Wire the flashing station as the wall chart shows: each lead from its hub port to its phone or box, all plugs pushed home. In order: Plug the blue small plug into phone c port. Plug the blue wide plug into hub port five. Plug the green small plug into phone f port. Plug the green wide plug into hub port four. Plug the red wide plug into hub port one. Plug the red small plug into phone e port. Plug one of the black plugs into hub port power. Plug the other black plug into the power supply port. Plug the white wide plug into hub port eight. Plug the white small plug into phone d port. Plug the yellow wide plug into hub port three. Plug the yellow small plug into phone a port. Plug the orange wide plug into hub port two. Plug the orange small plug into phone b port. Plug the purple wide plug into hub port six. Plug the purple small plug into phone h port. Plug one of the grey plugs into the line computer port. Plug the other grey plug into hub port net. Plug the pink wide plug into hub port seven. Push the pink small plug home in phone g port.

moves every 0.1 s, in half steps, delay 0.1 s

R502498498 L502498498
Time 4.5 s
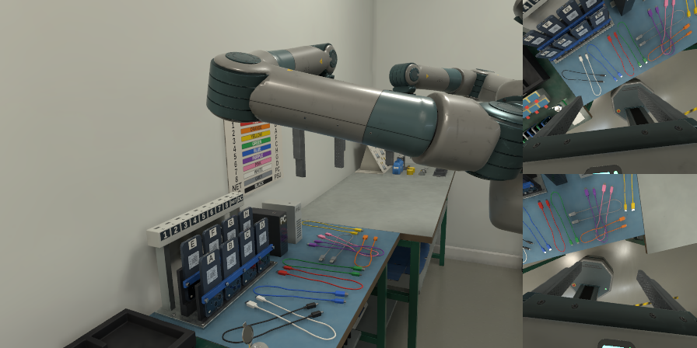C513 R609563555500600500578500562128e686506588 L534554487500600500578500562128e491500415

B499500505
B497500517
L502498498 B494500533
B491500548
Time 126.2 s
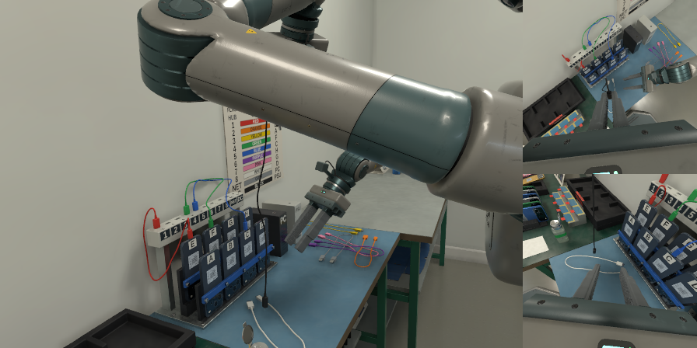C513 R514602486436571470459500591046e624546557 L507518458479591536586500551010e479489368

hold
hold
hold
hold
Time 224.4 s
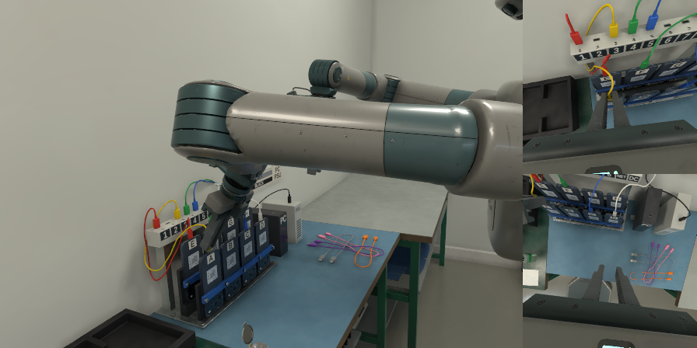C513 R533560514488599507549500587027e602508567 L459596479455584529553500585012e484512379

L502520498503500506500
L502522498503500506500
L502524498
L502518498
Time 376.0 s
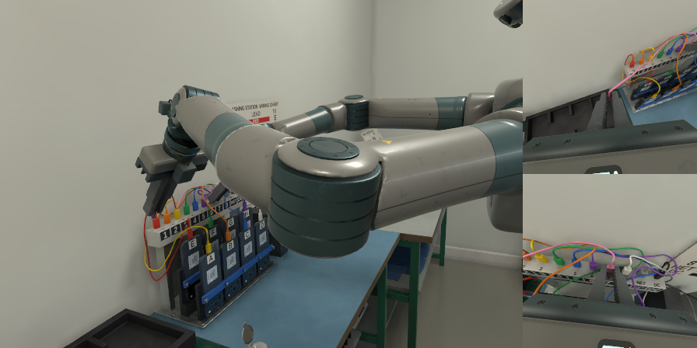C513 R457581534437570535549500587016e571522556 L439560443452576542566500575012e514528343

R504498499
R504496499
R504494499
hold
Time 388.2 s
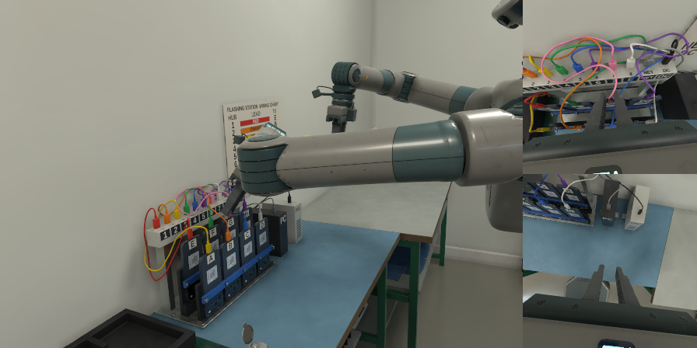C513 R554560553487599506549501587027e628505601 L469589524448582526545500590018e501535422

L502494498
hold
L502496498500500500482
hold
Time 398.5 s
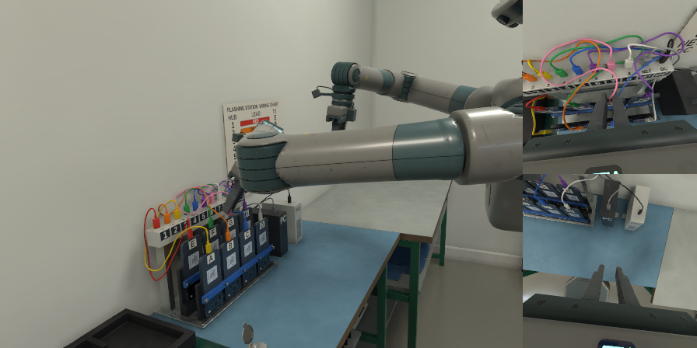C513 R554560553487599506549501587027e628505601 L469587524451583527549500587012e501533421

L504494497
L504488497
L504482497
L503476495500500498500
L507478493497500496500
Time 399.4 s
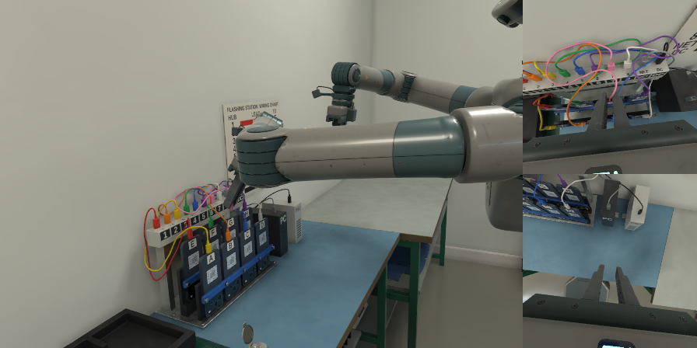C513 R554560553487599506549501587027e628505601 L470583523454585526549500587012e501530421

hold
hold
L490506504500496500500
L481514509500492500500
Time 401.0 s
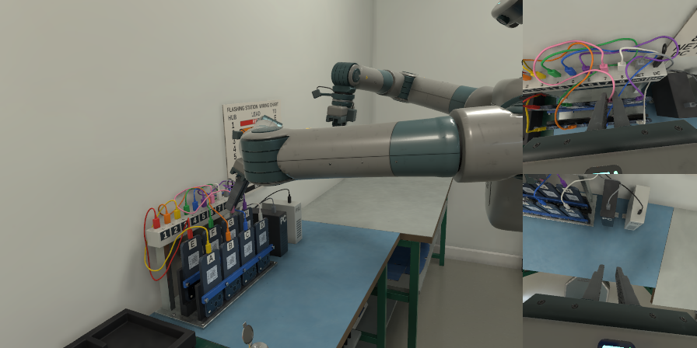C513 R554560553487599506549501587027e628505601 L469587527454586523545500589012e502531426

L491500479
L493504491
L496508499
L500510498
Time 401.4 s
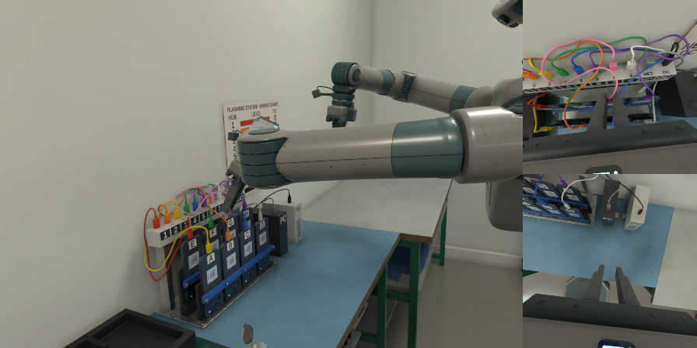C513 R554560553487599506549501587027e628505601 L468587524454586523545500589012e501532423

L502510498
L504514497502500502500
L504518497503500504500
L505522495503500506500
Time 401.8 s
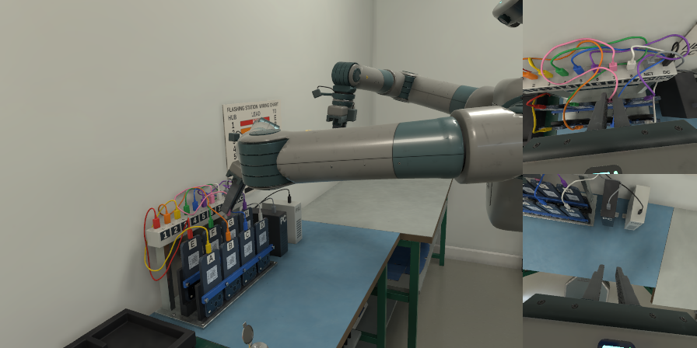C513 R554560553487599506549501587027e628505601 L468588524453585524545500589012e501532423

L503526495
L503530495500500502500
hold
hold
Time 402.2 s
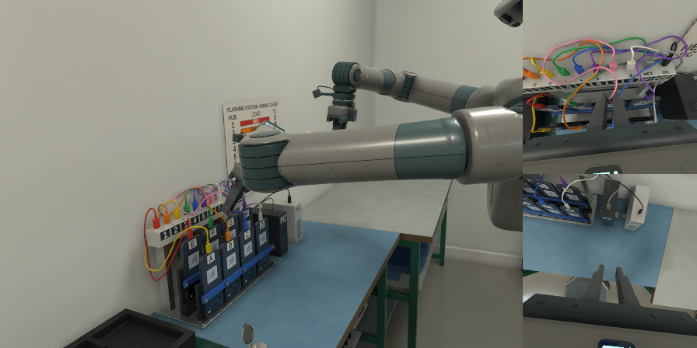C513 R555560553487599506549501587027e628505601 L468587524449582526545500589012e501533422

hold
L504516497
L502506498
L500502498
L498502500
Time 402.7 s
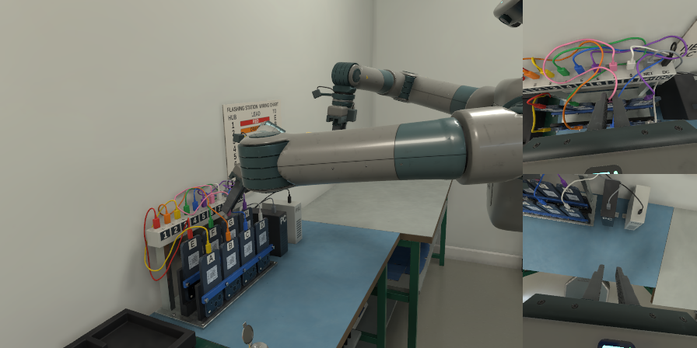C513 R554560553488599506549501587027e628505601 L468587524449582526545500589012e501533422

hold
hold
hold
L500498498
L500494498
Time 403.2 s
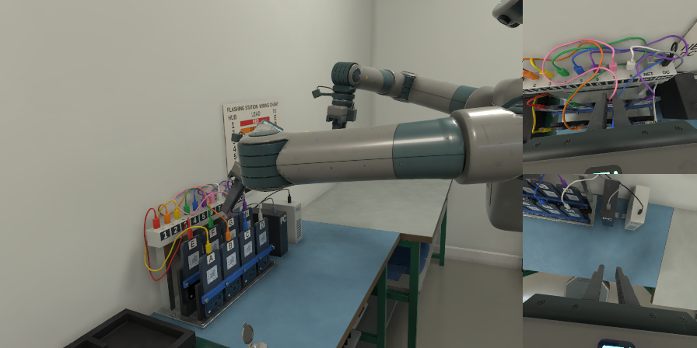C513 R554560553487599506549501587027e628505601 L468587524450583525545500589012e501533422

L500488498
L502480498e501500504
Re495496497 L509478495500500498500
L515480492497500494500
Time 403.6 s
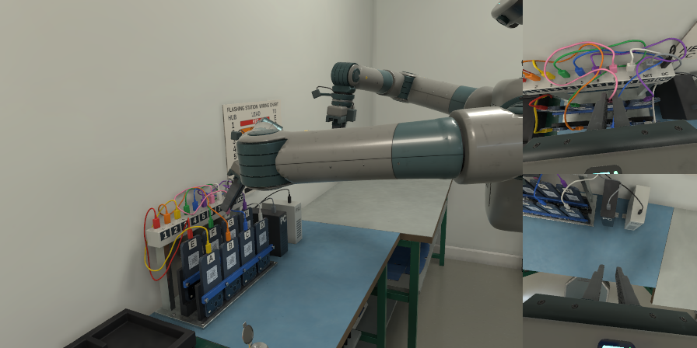C513 R554560553488599506549501587027e628505601 L468586524450583525545500589012e501532422

L517484489497500492500
L517490489495500493500
L513494490
L507496495497500496500
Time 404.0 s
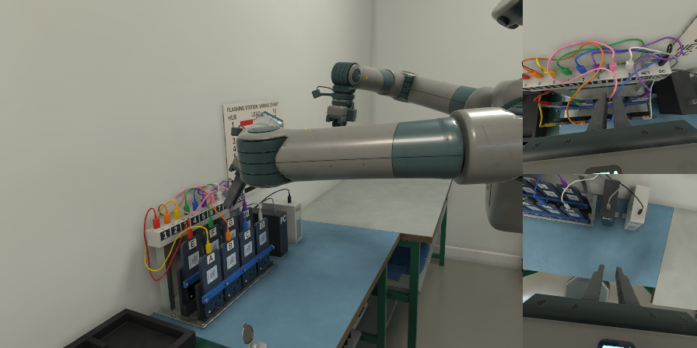C513 R554560553488599506549501587027e628504601 L471583523454586523545501589012e501530422

hold
L502498498
hold
hold
L490504504502500502500
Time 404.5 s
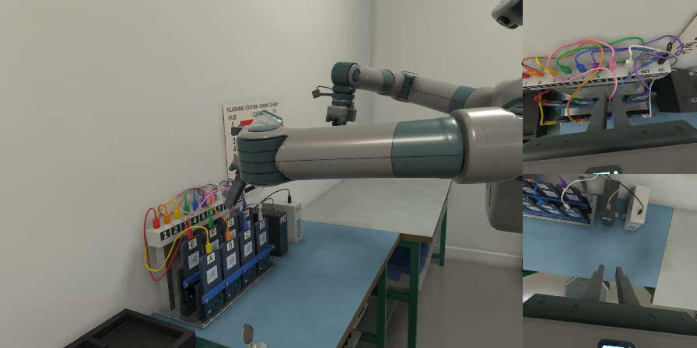C513 R554560553487599506549501587027e628504601 L471583523455586522545500589012e501530422

L481510507
L481516507
L491518505
L504514510
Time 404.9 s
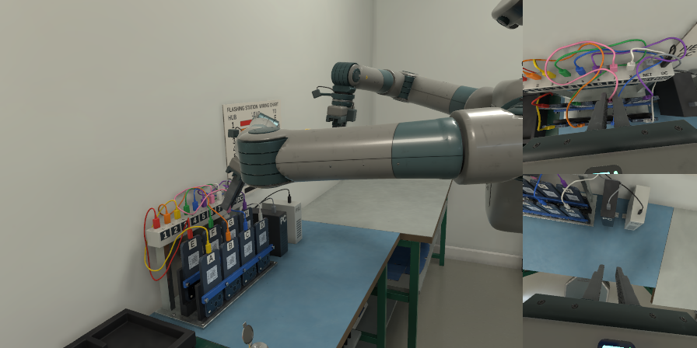C513 R554560553488599506549501587027e628504601 L468586524454586523545500589012e501532423

L513506518
L521500531
L526498538
L524498535
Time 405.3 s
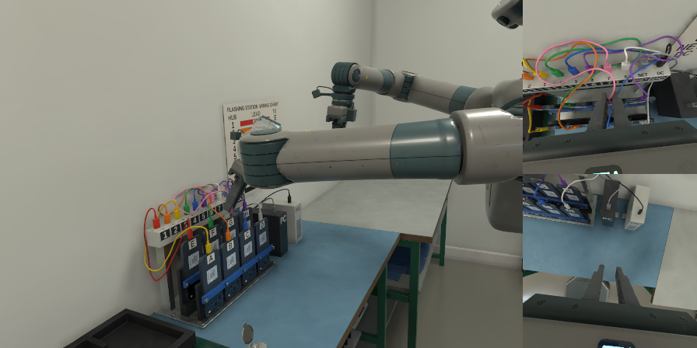C513 R554560553488599506549501587027e628504601 L470587528454586523545500589012e502532426

L516498522
L496496490
L482496460
L476496449
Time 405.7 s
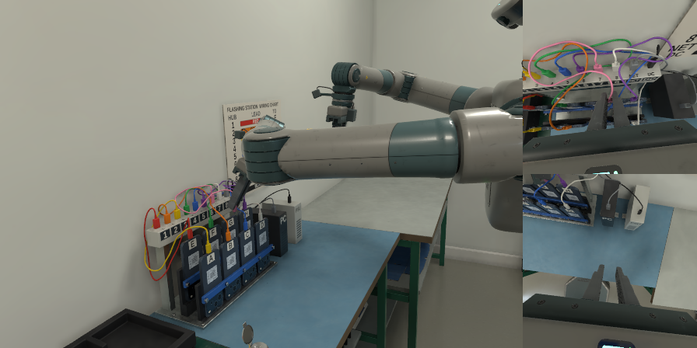C513 R554560553487599506549501587027e628504601 L472587531454586523545500590012e503532430

L481498454
L488500476
L492504489
L496508499
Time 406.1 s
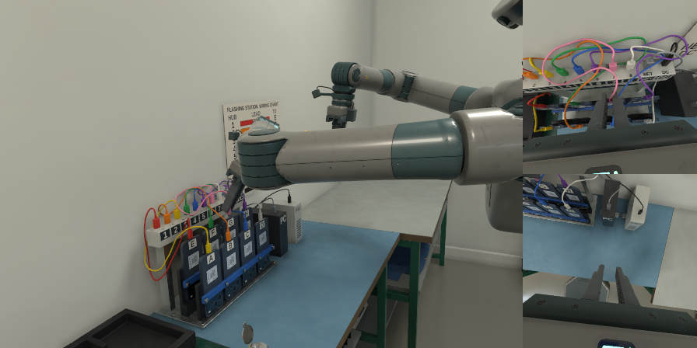C513 R554560553487599506549501587027e628504601 L468587524454586523545500589012e501532423

L498510498
L502510498500500502500
L502514498503500504500
L503518495503500504500
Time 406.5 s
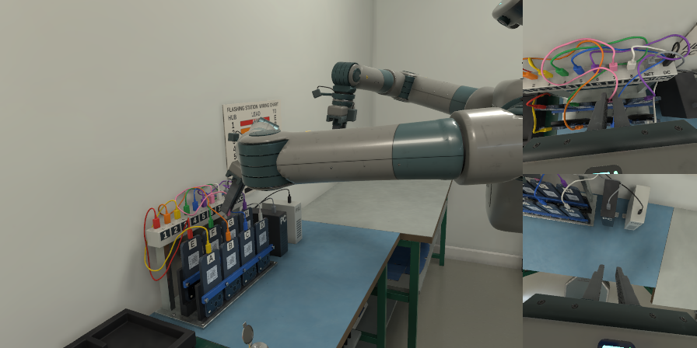C513 R554560553487599506549501587027e628504601 L468588524453585524545500589012e501533423

L503522495503500504500
L503526495501500504500
L503530495500500502500
hold
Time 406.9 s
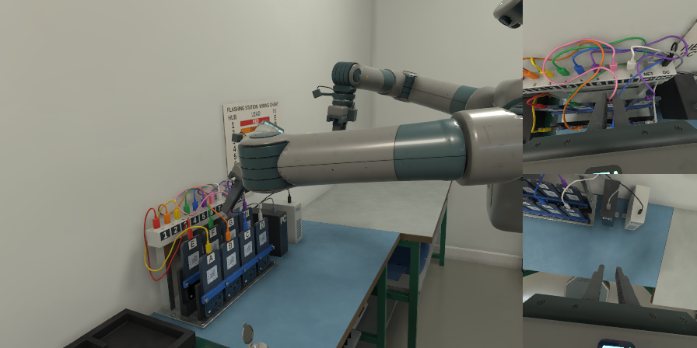C513 R555560553487599506549501587027e628505601 L468587524449582526545500590012e501534422

hold
hold
L501516496
L501504496
L499502496
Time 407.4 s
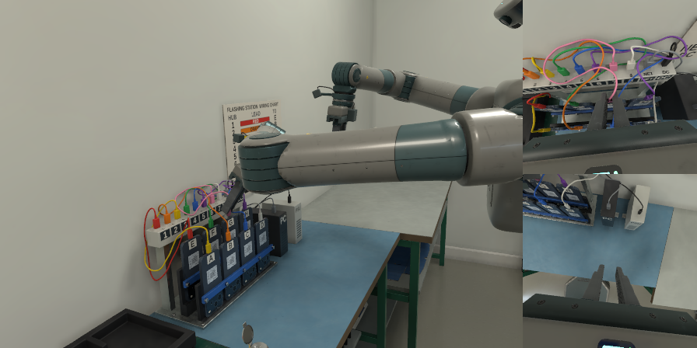C513 R554560553488599506549501587027e628505601 L468587524449582526545499589012e501534421

L498500498
hold
hold
L498500498500500502500
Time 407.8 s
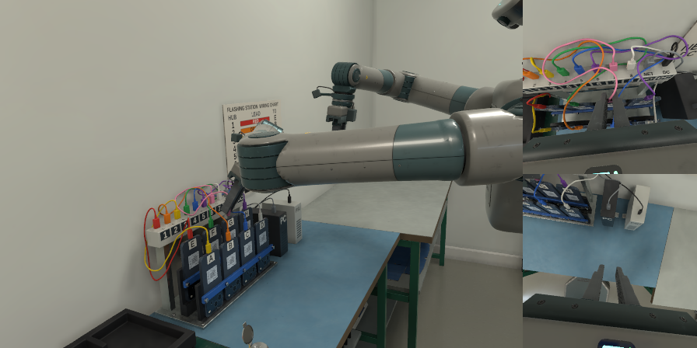C513 R554560553487599506549501587027e628505601 L468587524450583525545500589012e501533422

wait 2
L500498498
L500494498
L500488498
L501480496
L509476493500500498500
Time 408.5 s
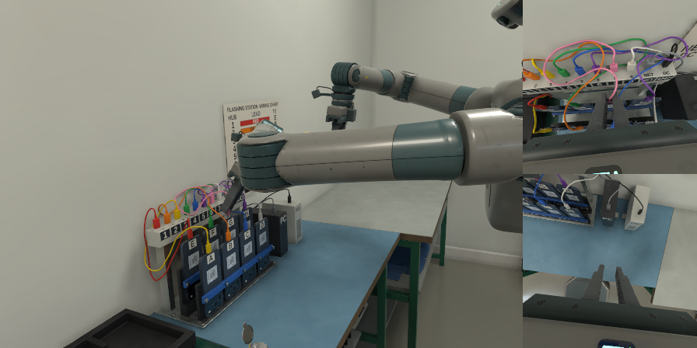C513 R554560553488599506549501587027e628504601 L468587524450583525545500589012e501533422

L515478492497500494500
L517484489495500493500
L517490491495500493500
L513494492497500494500
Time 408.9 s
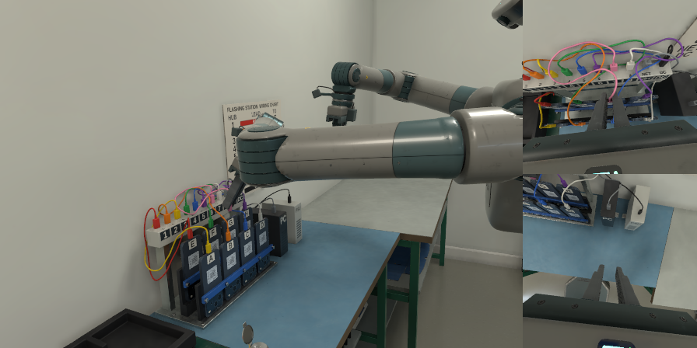C513 R554560553487599506549501587027e628504601 L470583523453585523545500589012e501530422

hold
hold
L502498498
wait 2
L491506505
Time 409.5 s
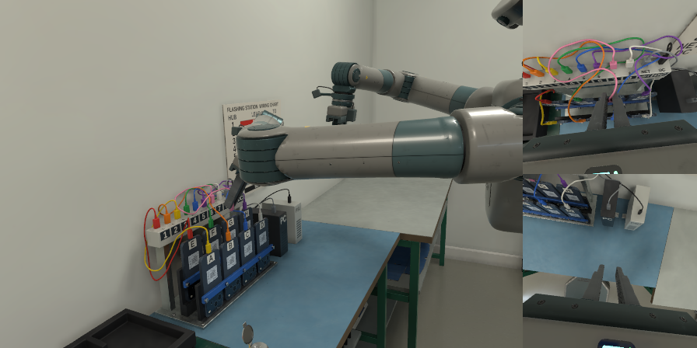C513 R554560553487599506549501587027e628504601 L471583522454586523545500589012e501530422

L481512511
L481518509
L491518505
L504512512
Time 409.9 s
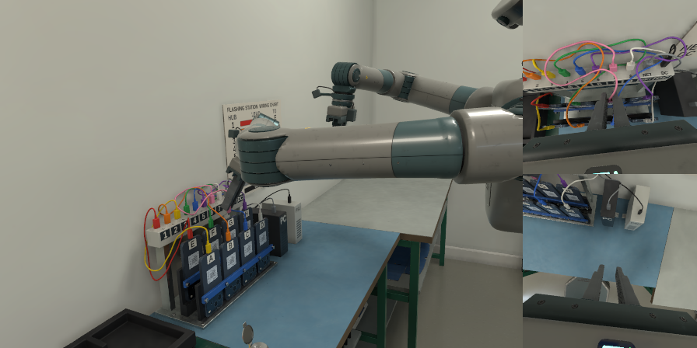C513 R554560553488599506549501587027e628504601 L468586524454586523545500589012e501531423

L516506522
L526500538
L531498546
L527498542
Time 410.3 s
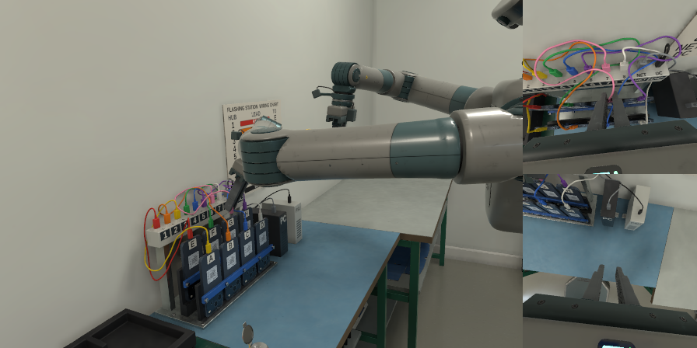C513 R554560553488599506549501587027e628504601 L471587530454586523545500589012e503532429

L516498528
L496498488
L476496453e488508461
L470496438e484508448
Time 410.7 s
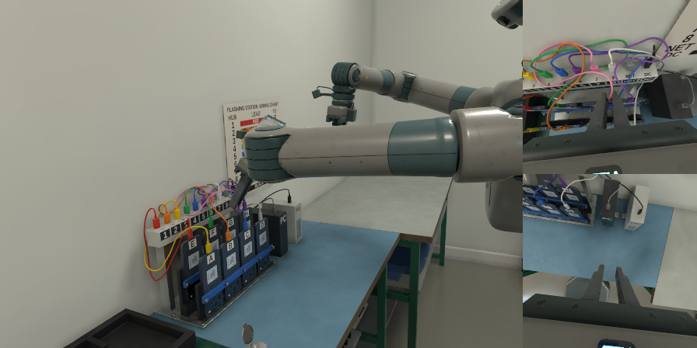C513 R554560553487599506549501587027e628504601 L472587532453586523545501589012e504531432

L478498447e489512453
L485500470500500498500e495506479
L490504489
L496508499
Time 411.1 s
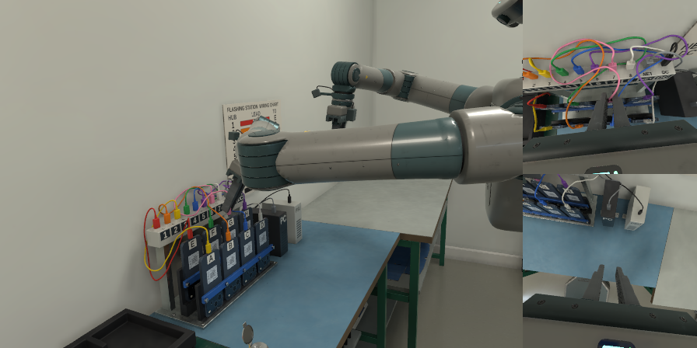C513 R554560553487599506549501587027e628504601 L468587524454586523545500589012e501533424

L498508500
L498512500503500504500
L500516498
L500518498503500506500
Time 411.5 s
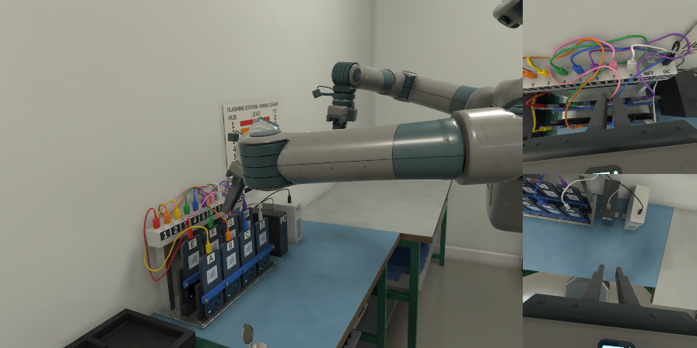C513 R554560553487599506549501587027e628504601 L468588524454586523545500589012e502533424

L500520498503500508500
L500522498503500506500
L500524498503500504500
L500524498
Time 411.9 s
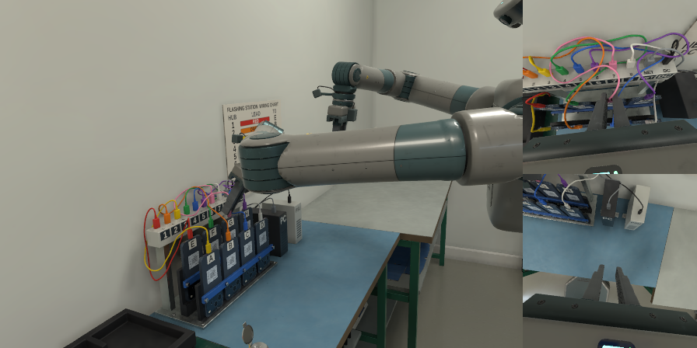C513 R555560553487599506549501587027e628504601 L468588524450583525545500589012e501534422

L500524498500500500500
hold
hold
hold
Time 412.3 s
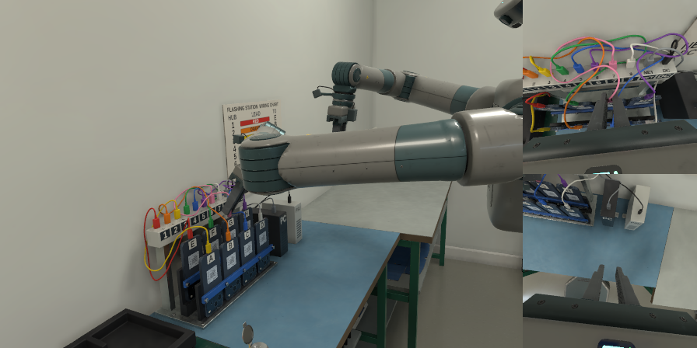C513 R554560553487599506549501587027e628505601 L469588524449582526545500589012e501534422

L500516498
L502508498
L502502498
L502498498
L502496498
hold
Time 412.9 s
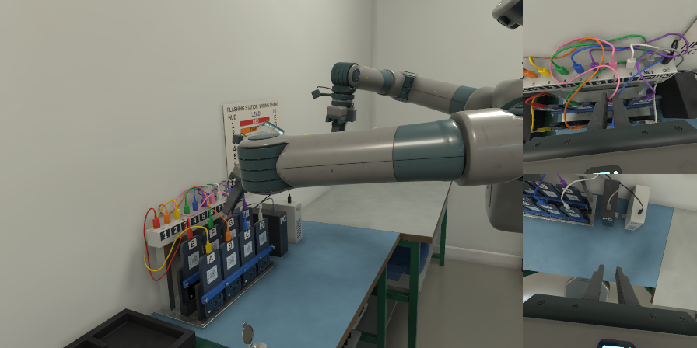C513 R554560553488599506549501587027e628505601 L468588524450583525545500589012e501534422

L502494498
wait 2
L502496498
L502496498500500500511
L502498498
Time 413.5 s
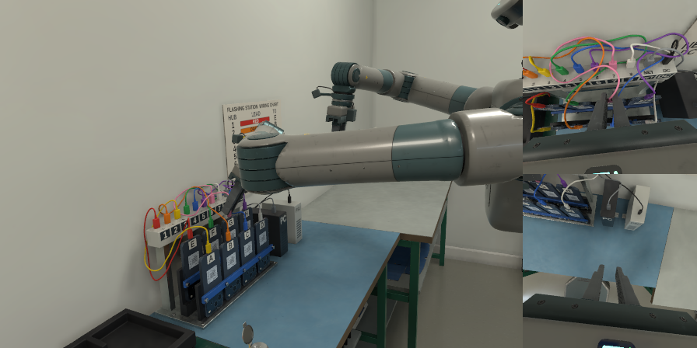C513 R554560553488599506549501587027e628504601 L468588524450583525545500589012e501534422

hold
L504496497
L507488495
L515470492
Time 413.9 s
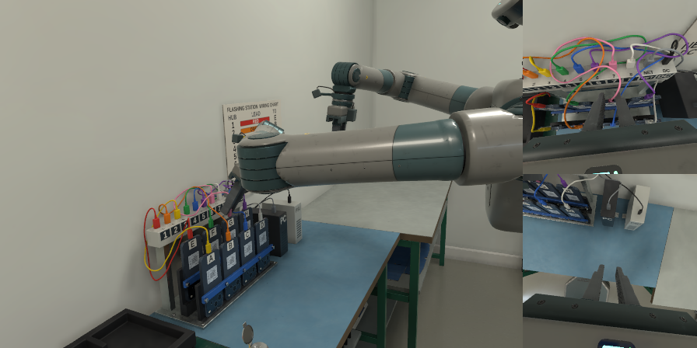C513 R554560553487599506549501587027e628504601 L469588524450583525545500589023e501533422

L522452486
L528432484
R499498496502500500540 L531418481502500500540
R493496495503500504540 L532406473502500502540
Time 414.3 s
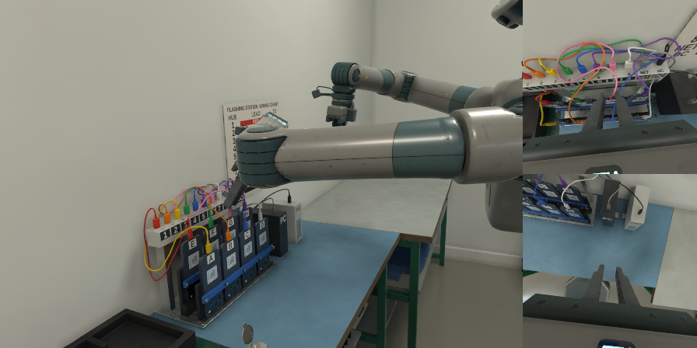C513 R554560553488599506549501587027e628504601 L472579522450583525545500589023e500528420

R480494491505500507540 L530404459503500504540
R454490479511500521540 L522414434503502508540
R428484467519500531540 L512428407506502513540
R400478457525500543524e436478465 L497444379509502519528
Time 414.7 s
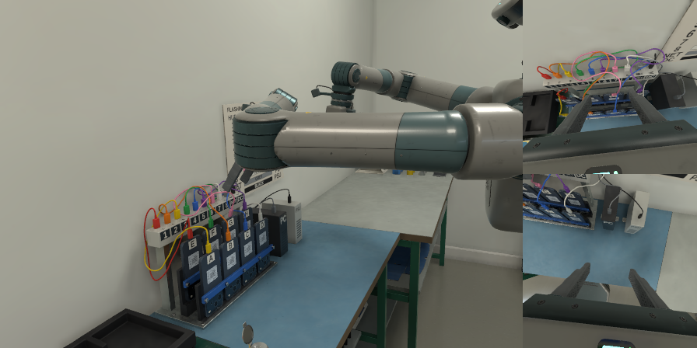C513 R551559552483598509549500587104e626504600 L477565516448581527545499589100e500521414

R381472450530500550500e423478457 L485452365511504521500
R374468445531500554500 L480460357512504522500
R372466445531500556500 L480462359512504522500
R381466448531500554500 L481462367512504522500
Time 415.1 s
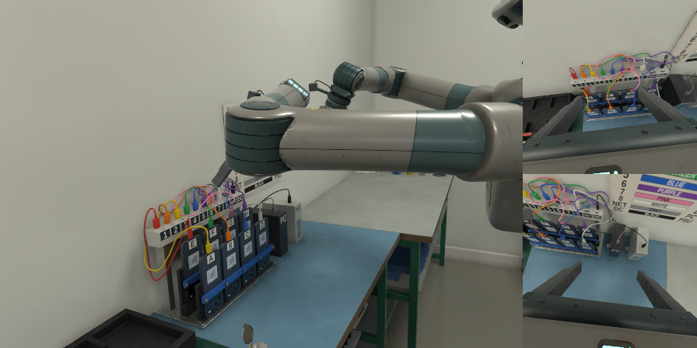C513 R532555544458587525549499587128e614500593 L475556495440573533547500588128e499519390

R392470454528500550500 L483464381511502521500
R417476464523500541500 L490472408508502515500
R446482476515500528500 L494482438505502509500
R472490490509500517500 L497490468
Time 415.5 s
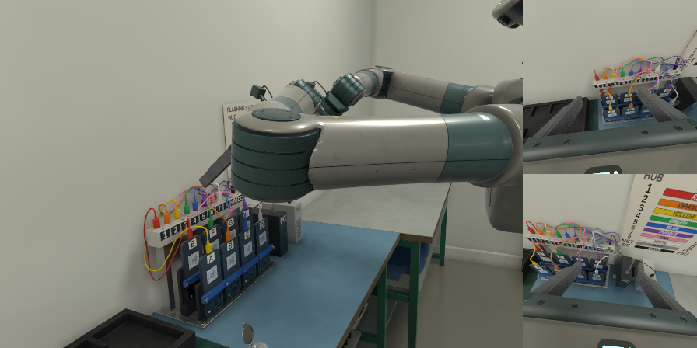C513 R511550535434564538550499587128e597500582 L472550472432561539549499587128e505521362

R490494500503500508500 L500494488500500502500
hold
hold
R504498499
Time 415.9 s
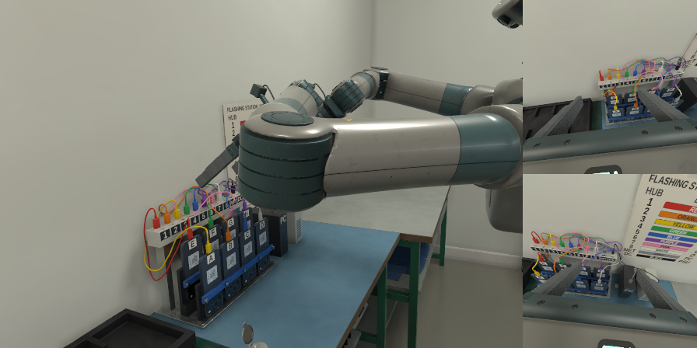C513 R508549534431560540550500587128e596500581 L471549469431560540550499587128e506521359

hold
R504498499
hold
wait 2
R505498503 L505498505
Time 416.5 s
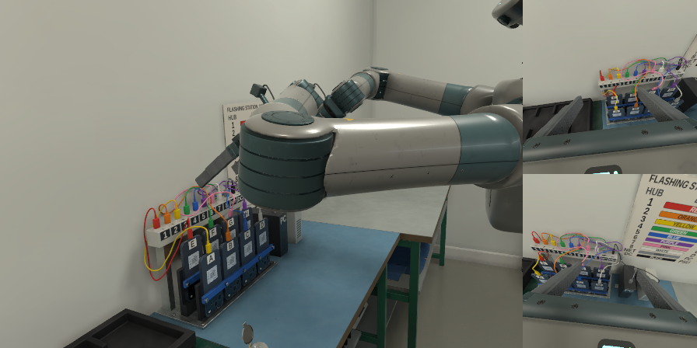C513 R508549534431560540550500587128e596500581 L471549469431560540550499587128e506521359

L507498505
hold
R505498503
hold
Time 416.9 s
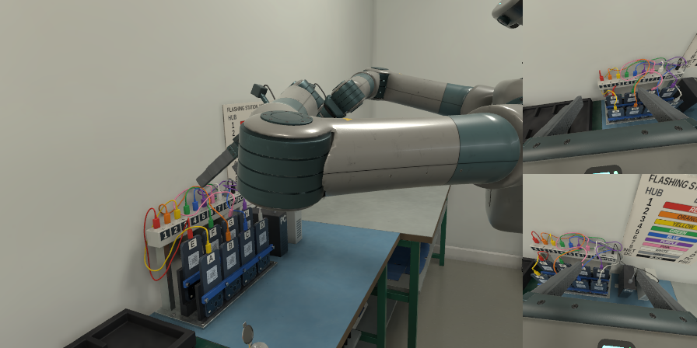C513 R508549535431560540550500587128e596500581 L472549470431560540550500587128e506521360

hold
hold
R491508491500500500460
R477518481500500500460
R450536463498500498460
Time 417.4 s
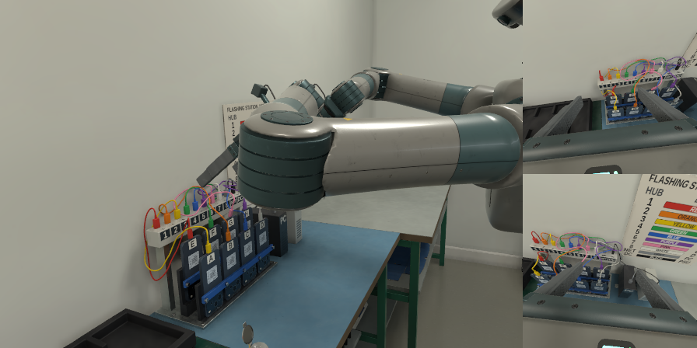C513 R508550534431560540550500587107e596501581 L472549470431560540550500587128e506521360

R428550451497500496460
R409564437497500494460
R402570432497500494466
R412572439
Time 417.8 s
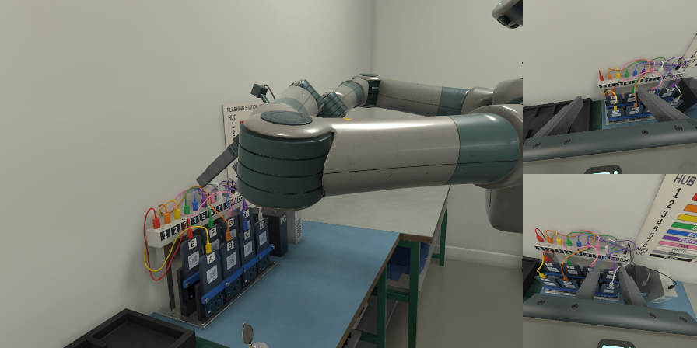C513 R494559525433563539550499587028e586506573 L472550470431560540549500587128e506521360

R424568453498498498500
R446564476
R463560494498498500500
R477556506
